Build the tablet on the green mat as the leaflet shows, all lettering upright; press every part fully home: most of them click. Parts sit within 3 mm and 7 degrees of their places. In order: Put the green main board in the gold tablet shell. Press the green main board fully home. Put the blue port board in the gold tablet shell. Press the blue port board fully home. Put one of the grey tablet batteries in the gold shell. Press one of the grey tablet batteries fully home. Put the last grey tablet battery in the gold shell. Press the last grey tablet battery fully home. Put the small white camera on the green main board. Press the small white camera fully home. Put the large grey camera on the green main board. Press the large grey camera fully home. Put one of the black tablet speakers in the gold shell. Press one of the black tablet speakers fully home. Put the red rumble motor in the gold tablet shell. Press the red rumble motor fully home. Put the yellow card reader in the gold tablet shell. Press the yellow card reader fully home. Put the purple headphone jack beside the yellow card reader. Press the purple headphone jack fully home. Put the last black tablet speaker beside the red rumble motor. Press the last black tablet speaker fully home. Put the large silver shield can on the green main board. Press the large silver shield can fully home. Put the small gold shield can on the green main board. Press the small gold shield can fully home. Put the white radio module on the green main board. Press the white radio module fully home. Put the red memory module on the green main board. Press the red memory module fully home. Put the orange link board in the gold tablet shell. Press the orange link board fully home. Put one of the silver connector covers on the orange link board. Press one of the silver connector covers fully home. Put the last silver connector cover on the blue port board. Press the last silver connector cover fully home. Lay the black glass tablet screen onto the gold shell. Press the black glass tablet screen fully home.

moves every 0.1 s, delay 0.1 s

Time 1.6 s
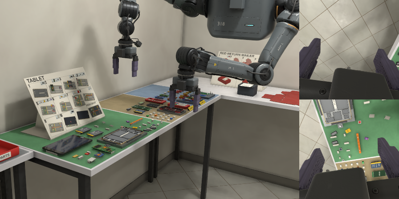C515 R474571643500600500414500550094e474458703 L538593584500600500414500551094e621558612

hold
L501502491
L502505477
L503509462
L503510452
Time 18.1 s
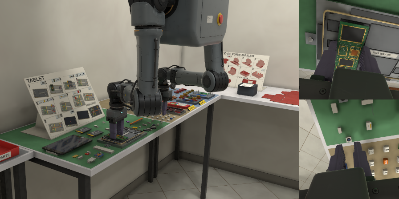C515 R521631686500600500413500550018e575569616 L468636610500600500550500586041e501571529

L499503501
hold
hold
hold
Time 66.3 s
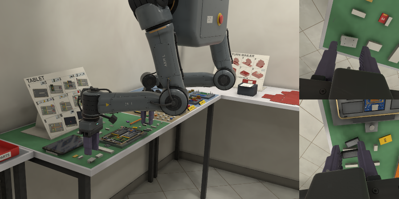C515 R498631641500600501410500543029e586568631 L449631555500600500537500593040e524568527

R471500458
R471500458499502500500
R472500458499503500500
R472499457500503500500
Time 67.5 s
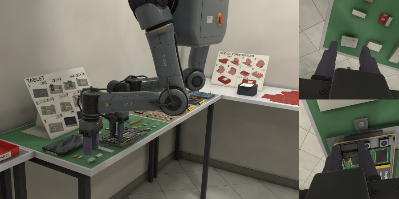C515 R469634598500600501414500551029e552571632 L448631555500600500537500593040e524568527

hold
R500500500
hold
hold
R501503500
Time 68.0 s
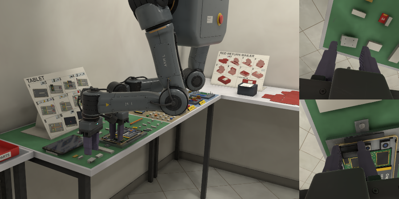C515 R468634598500600501414500551029e552571632 L449631555500600500537500593040e524568527

R502505499
R502506500
R500505500499501500504
hold
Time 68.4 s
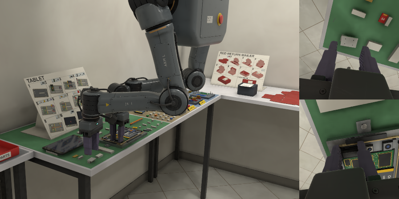C515 R469636598500600501414500550029e552571632 L449631555500600500537500593040e524568527

R500500500500500500500
hold
R500500500
hold
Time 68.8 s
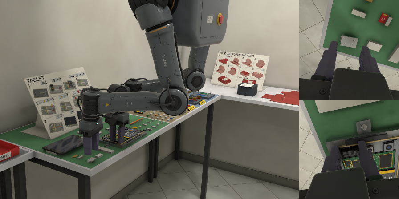C515 R469637598500600500414500551033e552571632 L449631555500600500537500593040e524568527

R500500500
R502499504
R505499508500500500467
R504500506
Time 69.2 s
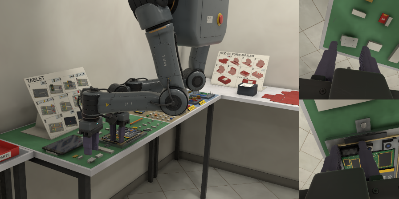C515 R470636599500600500414500551033e552571632 L448631555500600500537500593040e524568527

hold
hold
hold
hold
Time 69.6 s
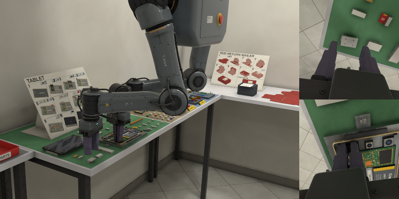C515 R470636600500600500414500551000e554571633 L448631555500600500537500593040e524568527

hold
R501502500
R501505501
R501504501
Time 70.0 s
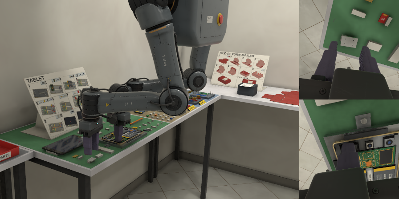C515 R470637600500600500414500551000e554571633 L448631555500600500537500593040e524568527

hold
hold
R500493504500500500520
R500484510
R499486525500502500500
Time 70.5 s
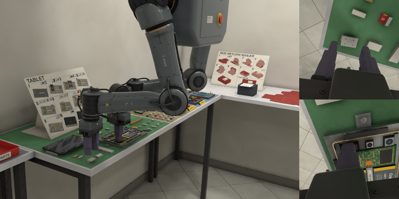C515 R470634601500600500414500551000e555571633 L449631555500600500537500593040e524568527

R500494540500504499500
R501498547500504499500
R501499548500503500500
R501500547501503500500
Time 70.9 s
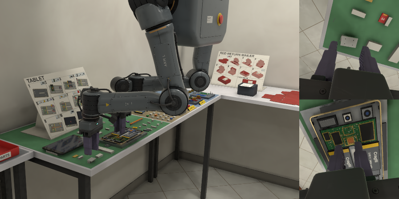C515 R470632616501600500416501555020e558572633 L449631555500600500537500593040e524568527

R500499547501504500500
R500499548500504500500
R500499547500504500500
R500499547500504500500
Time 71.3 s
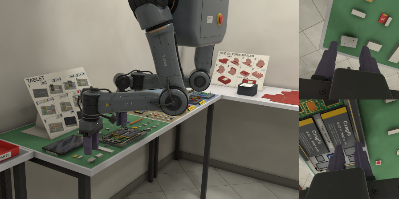C515 R471631640501600499420501560020e560572634 L448631555500600500537500593040e524568527

R500499545501504500500
R500500535501503500500
R500500525
R500500512500501500500
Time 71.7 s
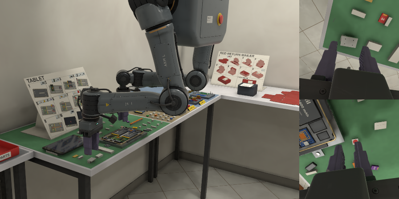C515 R471631656501600500423501564020e558571636 L449631555500600500537500593040e524568527

hold
hold
R500508500
R500516500
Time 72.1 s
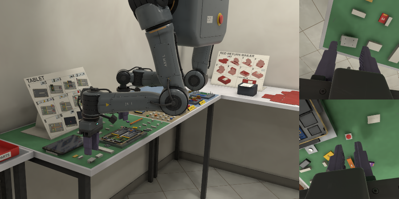C515 R471631659500600500423501564020e557571637 L449631555500600500537500593040e524568527

R500517500
R500515500501499501500
R500513500
R501511500500500500500
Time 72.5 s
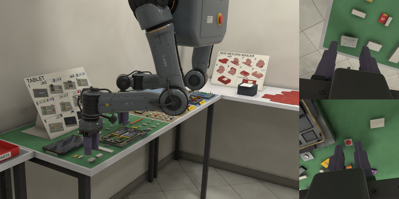C515 R471638659500600500423500564020e557571639 L448631555500600500537500593040e524568527

R500506500
hold
R500500500
R500500499500500500490
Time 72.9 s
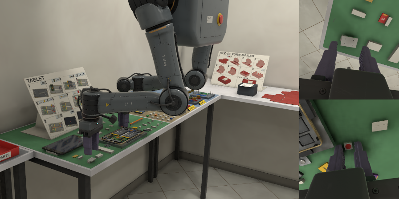C515 R471641659500600501423500564020e557571640 L448631555500600500537500593040e524568527

hold
hold
hold
hold
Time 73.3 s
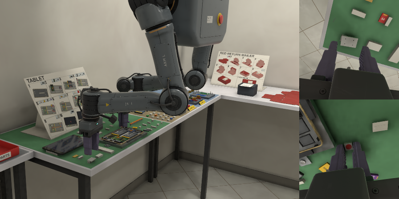C515 R471641659500600501423500564012e557571640 L449631555500600500537500593040e524568527

hold
R500499500
R500491500
R501483498
R508479488500498500500
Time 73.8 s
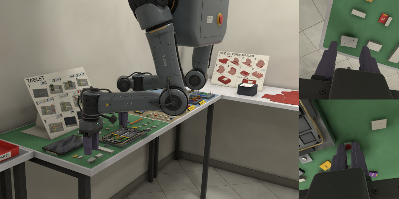C515 R471638659500600501423500564012e557571640 L449631555500600500537500593040e524568527

R517479476500496500500
R524487465500494500500
R528496460500493500500
R529500459500493500500
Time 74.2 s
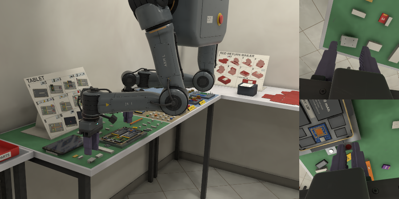C515 R479631647500600501419499558012e565572634 L449631555500600500537500593040e524568527

R527500462500494500500
R519502472499495499500
R511505483499497499500
R504509492
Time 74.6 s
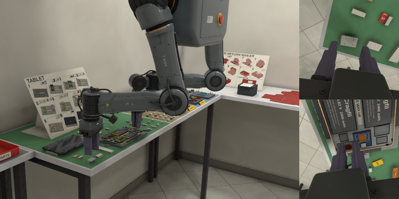C515 R489632632500600500414500551012e578570634 L449631555500600500537500593040e524568527

R502510498
R500506500
hold
hold
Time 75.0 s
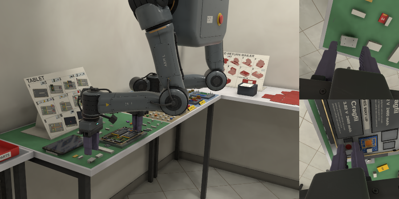C515 R490635631500600500414500551012e578570635 L448631555500600500537500593040e524568527

hold
R500503500
R500506500
R500506501
R500505501500499501504
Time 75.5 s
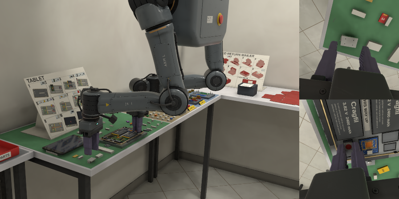C515 R490637632500600500414500551012e578570636 L449631555500600500537500593040e524568527

hold
R501501499500500500500
hold
R499499499
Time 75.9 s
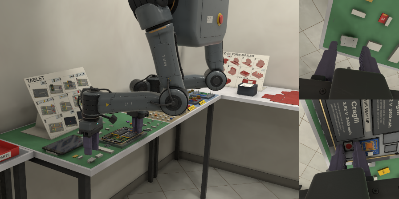C515 R490638631500600500414500550016e578570637 L449631555500600500537500593040e524568527

R497497497
R496496494
R497498495
hold
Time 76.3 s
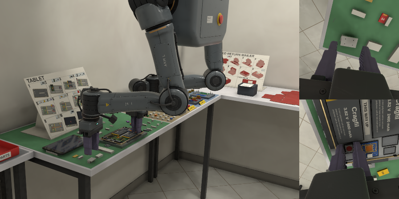C515 R489636630500600500414500550016e577571637 L448631555500600500537500593040e524568527

R500500500
R501500500500500500484
hold
R500500500
hold
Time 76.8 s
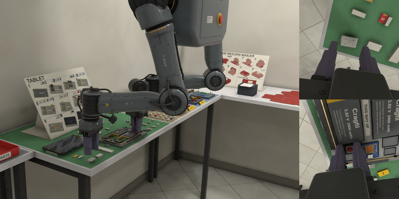C515 R489636630500600500414500550016e577571637 L449631555500600500537500593040e524568527

hold
hold
hold
R501503500
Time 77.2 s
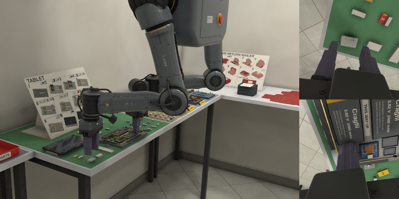C515 R489636630500600500414500550000e577571637 L449631555500600500537500593040e524568527

R501505500
R501503500
hold
hold
R500493502500502500523
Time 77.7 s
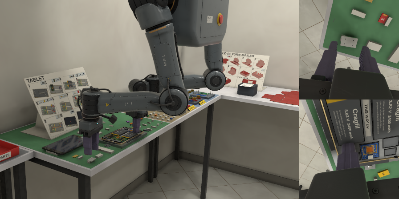C515 R489637630500600500414500550000e577570637 L448631555500600500537500593040e524568527

R499484506500506500500
R498485514500517500500
R497493521500529500500
R497498525500535500500
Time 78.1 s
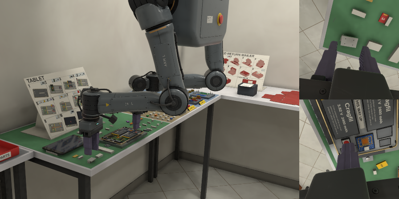C515 R488632633500600500421500561003e578570634 L449631555500600500537500593040e524568527

R497499527500536500500
R498499527500536500500
R497499526500535500500
R497499526500535500500
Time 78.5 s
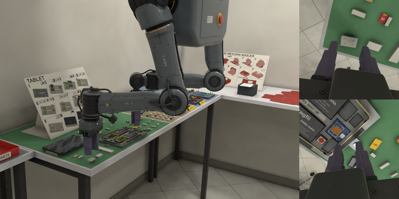C515 R487631644500600500464500593023e577571632 L448631555500600500537500593040e524568527

R497499526501533500500
R498499521501527500500
R499499514500519500500
R500500507500510500500
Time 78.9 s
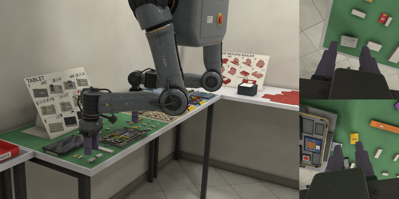C515 R486631655500600500512500599023e574571633 L448631555500600500537500593040e524568527

hold
hold
hold
R499508500
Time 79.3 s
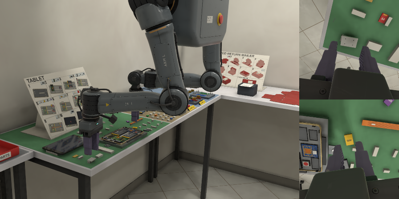C515 R486631657500600500521500598023e574571633 L449631555500600500537500593040e524568527

R499516500
R499518500
R500516500500499500500
R500513500
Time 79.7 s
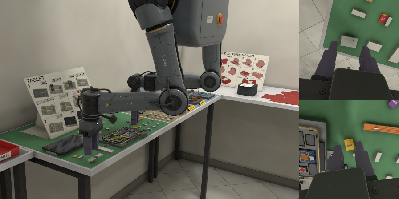C515 R486637657500600500521500598023e573571633 L449631555500600500537500593040e524568527

R500510500
R500506500
hold
hold
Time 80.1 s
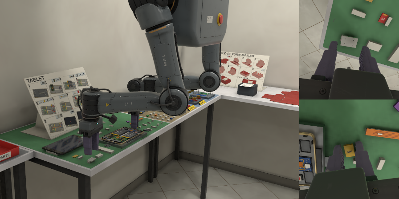C515 R486641657500600500520500598023e572571633 L448631555500600500537500593040e524568527

R500500500500500500490
hold
hold
hold
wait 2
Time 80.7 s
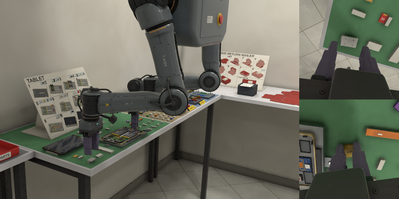C515 R486641657500600500520500598015e572571633 L449631555500600500537500593040e524568527

R500499500
R500492500
R499485499
R496479494500503499500
R492478488500507499500
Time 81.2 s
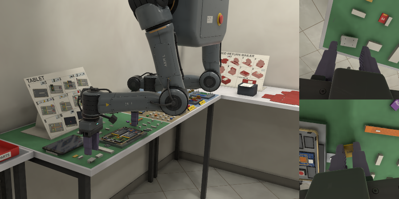C515 R486637656500600500520500598015e573571633 L449631555500600500537500593040e524568527

R485485480500511500500
R481494472500514500500
R480499470500515500500
R481500472500514500500
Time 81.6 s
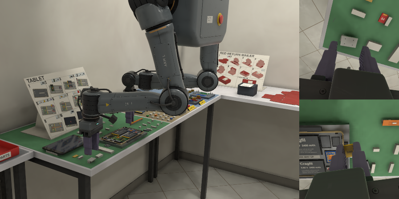C515 R479631646500600500538499593015e569571635 L449631555500600500537500593040e524568527

R486502480500510500500
R492504488499506501500
R497507495499503501500
R499509498500501500500
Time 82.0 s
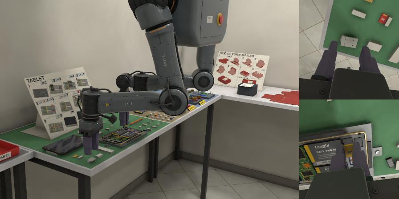C515 R473632639500600500550500587015e564572636 L448631555500600500537500593040e524568527

hold
hold
R500500500
hold
R500501500
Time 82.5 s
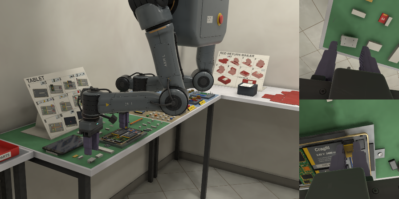C515 R473634639500600500550500586015e563572635 L449631555500600500537500593040e524568527

R500503500
R501506500
R501506501
R500505501500501500504
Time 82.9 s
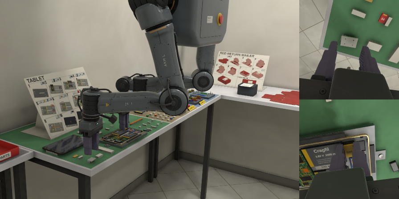C515 R474636639500600500550500587015e563572635 L449631555500600500537500593040e524568527

hold
hold
hold
hold
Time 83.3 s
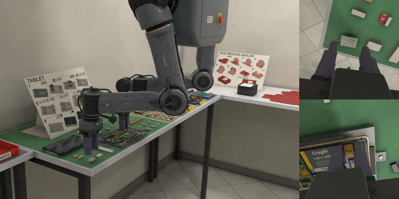C515 R473637639500600500551500586019e563572635 L449631555500600500537500593040e524568527

R500500499
R500499499500500500481
hold
hold
hold
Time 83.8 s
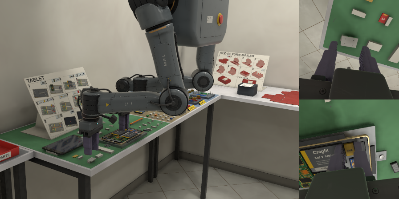C515 R473637639500600500551500586019e563572635 L449631555500600500537500593040e524568527

hold
hold
hold
R501502500
R501504500
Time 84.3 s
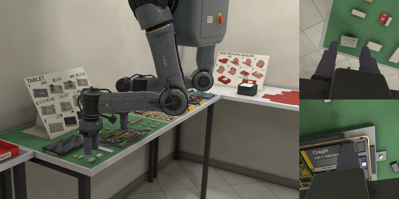C515 R473637639500600500551500586000e563572635 L449631555500600500537500593040e524568527

R501504500
hold
hold
R501493503500501500519
R501484510500503500500
